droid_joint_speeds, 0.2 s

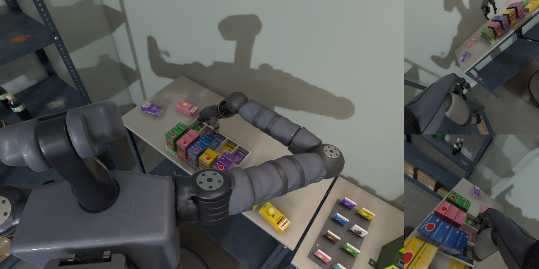R joints 74 78 -74 121 90 -55 1, 455 -258 132, -4 4 -100, 74 67 0, 33, tips 15 14 124, 15 80 126, 7 43 72, -10 40 63, -22 40 56. L joints 113 99 -103 127 106 -65 -21, 380 337 181, 0 0 -100, -67 74 0, 37, tips 15 -11 124, 15 -83 125, 6 -43 74, -10 -40 66, -22 -39 59. Torso joints 717. Camera -191 -190 877, 64 -4 -77, -8 -100 -1

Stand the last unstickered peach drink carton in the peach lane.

[0.25, -0.50, -0.07, -0.21, -0.89, -0.28, 1.49, 0.61, -0.001, -0.014, 0.000, 0.000, 0.014, 0.000, 0.000, 0.000, 0.000, 0.000, 0.000, 0.000, -0.001, -0.001, 0.005, 0.00, 0.01, 0.00, 0.01, 0.00, 0.00, 0.00, 0.62, 0.000, 0.000, 0.000, 0.000, 0.000, 0.000, 0.000, 0.000, 0.000, 0.000, 0.000, 0.000, 0.000, 0.000, 0.000, 0.001]
